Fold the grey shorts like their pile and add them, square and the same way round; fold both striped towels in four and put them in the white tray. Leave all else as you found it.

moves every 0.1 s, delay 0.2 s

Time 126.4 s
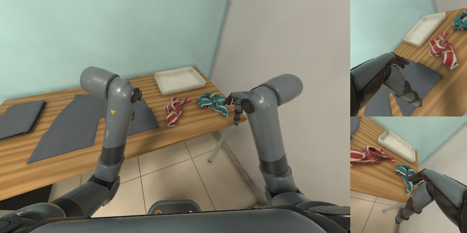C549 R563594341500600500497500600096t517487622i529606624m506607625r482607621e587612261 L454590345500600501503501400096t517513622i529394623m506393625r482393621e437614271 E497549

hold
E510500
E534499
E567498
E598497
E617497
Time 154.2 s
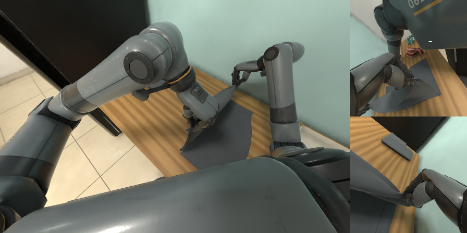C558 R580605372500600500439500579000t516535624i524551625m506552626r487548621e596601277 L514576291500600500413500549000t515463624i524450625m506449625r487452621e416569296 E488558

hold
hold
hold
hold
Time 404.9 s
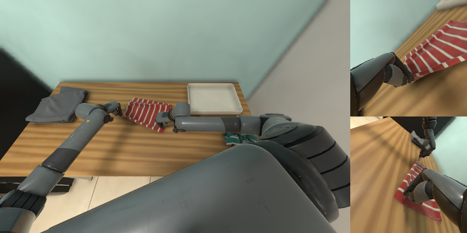C558 R481657336497600501405496532000t514545623i524549625m506551624r487548621e589594300 L413653354502600508476508403000t512454623i523458622m506446627r487453621e395597239 E478558

R501486507t503510497i500495498m500498499 L500494503501500499500
R501489506t503514494i499492496m500497498 L500495503501500499500
R501494503t502510496i500494497m500498499 L500498501501500500500
Rt501504498i500497499m500499500 L500499500
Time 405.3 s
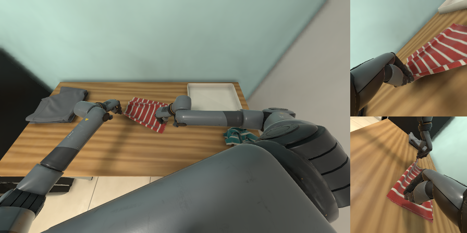C558 R482650340497600501405496532000t516544623i524552625m506551624r487552621e590589304 L413649356503599510476510403000t512454623i523458622m506446627r487453621e394596240 E478558

Rt501501499i500499500m500500501
Rm500499500
Rm500500499
hold
L500503499
L500506497499500500500
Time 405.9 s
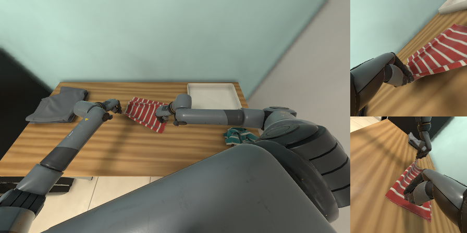C558 R482649340497600501405496532000t516542623i524552625m506551624r487552621e590589304 L413649356503599510476511403000t512454623i523458622m506446627r487453621e394596240 E478558

Rm500499500 L500509495498500500500
L499511493498500501500
Ri500499499 L499513493497500501500
Rt500502499 L499513493
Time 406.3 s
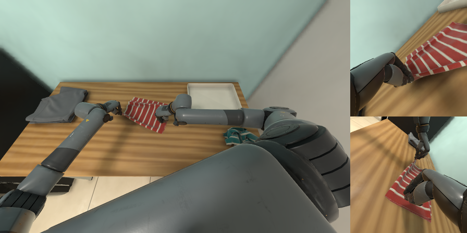C558 R482649340497600501405496532000t516542623i524552625m506551624r487552621e590589304 L413652355502600508476509403000t512454622i523458622m506446627r487453621e394596240 E478558

L499513494498500501500
L499513494498500501500
Ri500499500 L499513494498500500500
L499513493498500500500
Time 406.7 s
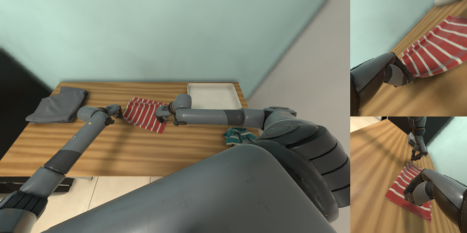C558 R482649340497600501405496532000t516542623i524552625m506551624r487552621e590589304 L412658352501600505476505403000t512454622i523458622m506446627r487453621e395597239 E478558

L500510494
L500507496499500501500
hold
hold
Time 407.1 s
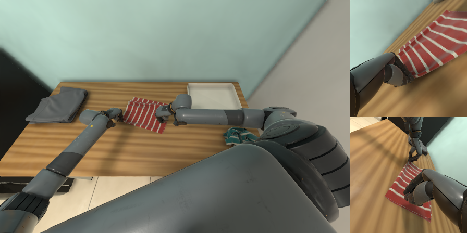C558 R482649340497600501405496532000t516542622i524552625m506551624r487552621e590589304 L412663349501600503476503403000t512454622i523458622m506446627r487453621e396598238 E478558

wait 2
Rt500499500i500501500m500502501r500502500 Lt510468482i499512493m500514492r500497500
Rt500488501i501512501m500512501r499512501 Lt506492495i501493502m500499497r499488501
Rt500476501i502521502m500523503r498524501 Lt503519501i503471505m500481500r498477502
Rt500474500i502527500m500525500r498519500 Lt504526502i503464504m500480499r498477500
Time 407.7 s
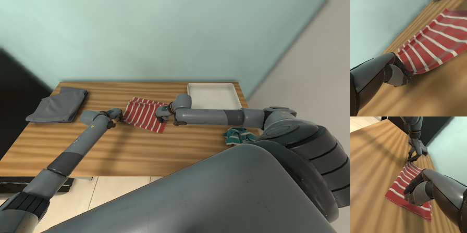C558 R482649340497600501405496532000t515541623i524553625m506552624r487552621e590589304 L412664349500600502476502403000t512454622i523458622m506445627r487451621e396599238 E478558

Ri502517499r499510499 Lt502534502i503473503m500483498
Rt501491500r499507499 L500500500t503521501i502484499m500490498r499491498
Rt501497500 Lt502509499r499493499
Lt502502500i500497499
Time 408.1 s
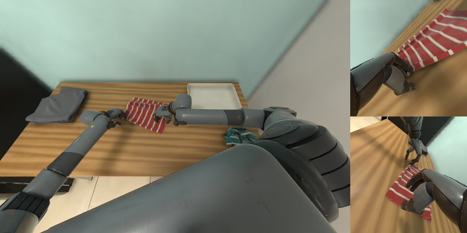C558 R482649340497600501405496532047t516515623i526579625m506578625r485573621e590589304 L412664349500600502476502403042t515483624i526425626m506424625r485427621e396599238 E478558

Rt500501500
Rt500501500i500499500
Rm500499500
Lt500499500
hold
L500498500
L500496500
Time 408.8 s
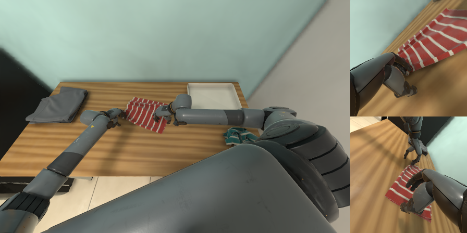C558 R482649340497600501405496532047t516515623i526578625m506578625r485578621e590589304 L412664349500600502476502403046t517485624i526422625m506422625r485422621e396599238 E478558

L500493500
L500490500
L500488500
L500487500
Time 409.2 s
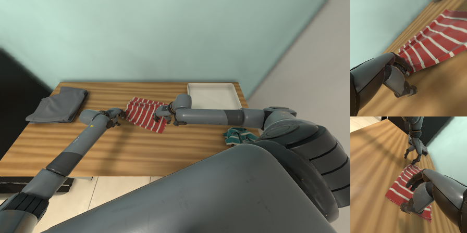C558 R482649340497600501405496532047t516515623i526578625m506578625r485578621e590589304 L412661349500600502476502403046t517484624i526422625m506422625r485422621e395598237 E478558

L500486500
L500489500
hold
hold
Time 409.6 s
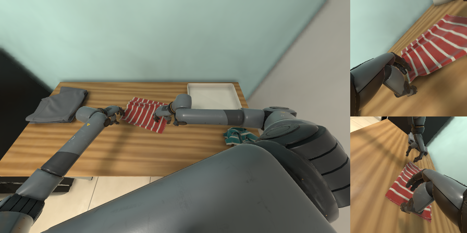C558 R482649340497600501405496532047t516515623i526578625m506578625r485578621e590589304 L412656349500600502477502403046t517484624i526422625m506421625r485422621e394597237 E478558

hold
hold
Rr500497500 L500499501500496499500t500499500i500501500m500501500r500503500
R499501498t501510499i500494499m500497499 L499499501500492499500t500489499i500506499m500504499
R498503497t500502501i500497500m500497500 L500499501499488500500t500498500i500502500m500503500r500502500
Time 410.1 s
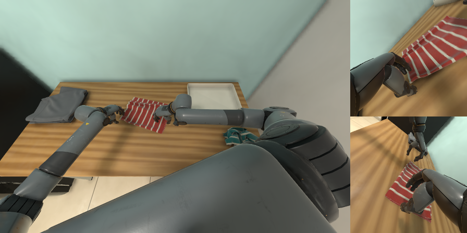C558 R482649340497600501405496532047t516515623i526578625m506578625r485578621e590589304 L412655349500600502477502403046t517484624i526422625m506421625r485422621e394597237 E478558

R498504497t501507500i500496500m500497500 L500498501499484501500t500490498i500506499m500504499r500502500
R499503497t501519496i499489498m500493499 L500499502500482500500t500503500i500499500m500501500
R499503497t500499500i500499500m500499500 L500500502500482500500
R498504496500499500500i500502500m500501500 L500499502500482500500
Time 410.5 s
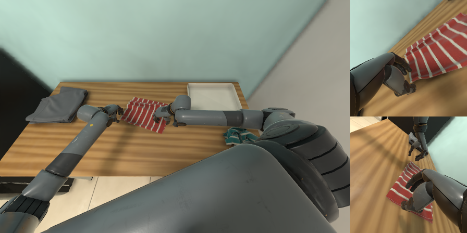C558 R481651339497600501405497532037t517521623i526574625m506575625r485575621e590591303 L412654350500600501498501400034t517477623i526427624m506425624r485425621e399601236 E478558

R498504496 L500499502499483501500
R498503496 L500500502499483501500
R498504497t500499500 L500500502500482500500e512507506
R498504497 L501500502500482500500
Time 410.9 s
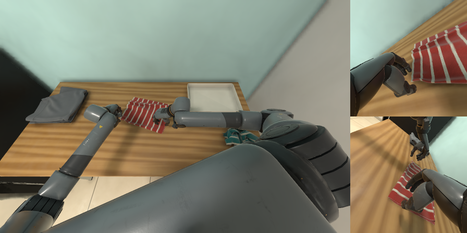C558 R480652338497600501405497531037t517520623i526573624m506574624r485575621e589591303 L412654350500600501522500402039t517481623i526425624m506425624r485425621e403605237 E478558

R498504497 L501500502500482501500
R499504497 L500500502499483501500
R499504497 L500500503499483500500
R498504497 L501501503500482500500
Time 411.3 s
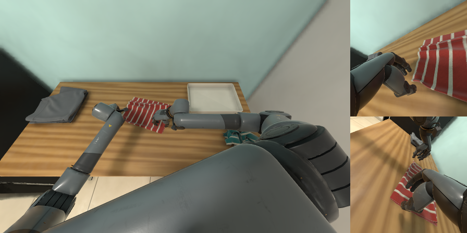C558 R479654336497600501405497531039t517519623i526574624m506575624r485575621e588593302 L412654351500600500551500414039t517481623i526425624m506425624r485426621e411609241 E478558

R498504497 L501501502500482500500
R498504497 L501501502500483500500
R498504497500499501500 L501502502499483500500
R498504497 L501503502499482500500
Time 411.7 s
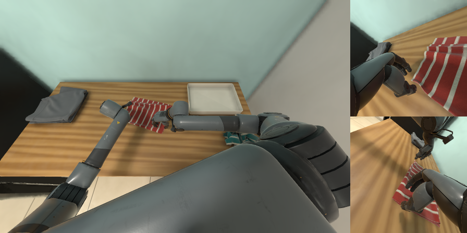C558 R479656335497600501405497531039t517519623i526574624m506575624r485575621e588594301 L412654352501600500570499429039t517481623i526425624m506425624r485426621e416610245 E478558

R499504498 L501503502500482500500
R499504498 L501502502500483500500e510496515
R498504497 L501502502499484500500e505493516
R498504497 L501502502500486500500e502493514
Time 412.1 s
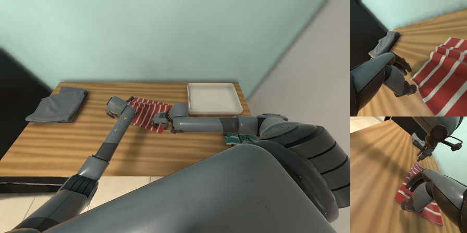C558 R478657334496600501405496530039t517519623i526574624m506575624r485575621e587595301 L412656353502600500587499451039t517481623i526425624m506425624r485426621e422610251 E478558

R499503498 L500502501500490500500
R500501499501500500500 L500501500500495500500
hold
hold
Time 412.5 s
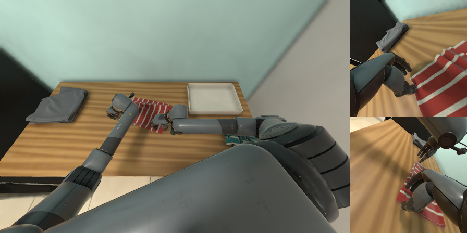C558 R477659333496600501405496530039t517519623i526574624m506575624r485575621e586596300 L412657354502600500595498470039t517481623i526425624m506425624r485426621e424608256 E478558

hold
R500501500 L500502500t500503500i500497500m500497500r500497500e495498502
R500503500 L499504500e493497502
R500506500 L497506500e496499501
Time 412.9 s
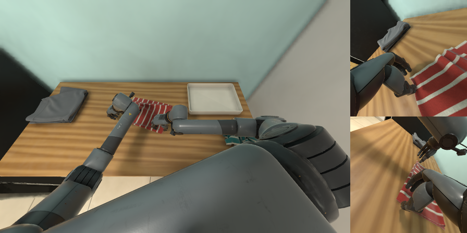C558 R477659333496600502405496530039t517519623i526574624m506575624r485575621e587597299 L412657354502600500596498471039t517481623i526425624m506425624r485426621e425608257 E478558

R500507500 L497509498e499501499
R500507500 L498509497
R500507500 L499509496
R500507500 L500509496
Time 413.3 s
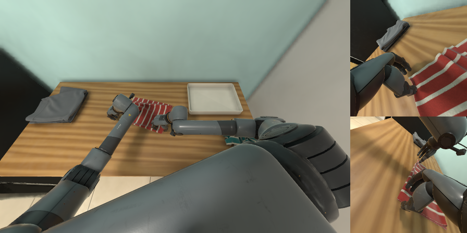C558 R477661333496600502405496530039t517519623i526574624m506575624r485575621e586597299 L412659354502600500596498471045t517484623i526423624m506423624r485423621e423607257 E478558

R500507500 L500509496
R500506500 L500508497
R500505500 L500507498
R500504500 L500505499
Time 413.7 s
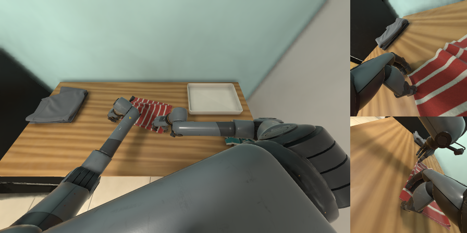C558 R477665333496600502405496530039t517519623i526574624m506575624r485575621e585599298 L411664352502600500596498471045t517484623i526423624m506422624r485423621e423608255 E478558

R500503500 L500504500
hold
Lt499500501i500500501
R500503500 L499503500499500500500
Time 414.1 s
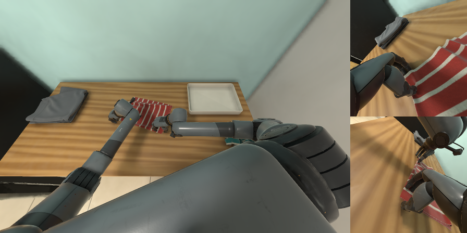C558 R477666333496600502405496530039t517519623i526574624m506575624r485575621e585599299 L411665353502600500596498471045t517484623i526423624m506422624r485423621e423608255 E478558

hold
hold
R499503500t500502500i500498500m500498500r500497500 L501503499t500496500i500503500m500502500r500502500
R497503501t500504500i500496500m500495500r501494500 L503504499t500494500i499506500m500504501r500505500
R497503501 L504504499m500504500
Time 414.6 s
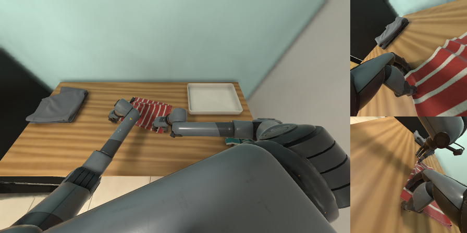C558 R477666333496600502405496530039t516519623i526574624m506575624r485575621e584599299 L411665353502600500596498471045t517484624i526423625m506422624r485423621e423608256 E478558

R497503501i500496500m500495500r501494500 L503504498t500494499i499506499m500505500r500505500
R496503502t501505500i500496500m500495500r501494500 L503504498t500495500i499507500m500505500r500504500
R496503502t501505500i500496500m500495500r501494500 L503504499t500495500m500505500r500504500
R496503501t501506500i500496500m500495500r501494500 L502503499i500505500m500505500r500504500
